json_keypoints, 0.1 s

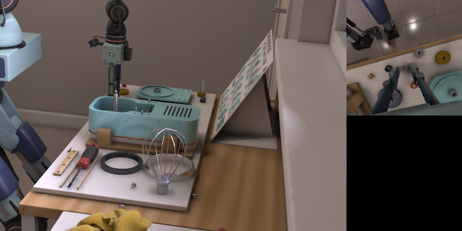R 335 175 767, -1 0 -100, 5 100 0, 35. Base. Camera 687 -1519 1366, -8 93 -35, 99 11 6
{"arm": {"points": [336.2, 175.5, 886.8, 334.0, 148.0, 766.8, 336.5, 202.9, 766.8]}, "base": [0.0, 0.0, 0.000]}

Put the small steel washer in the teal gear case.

{"arm": {"points": [335.2, 175.6, 886.8, 333.6, 158.6, 766.8, 334.8, 192.5, 766.8]}, "base": [0.1, 0.1, 0.000]}
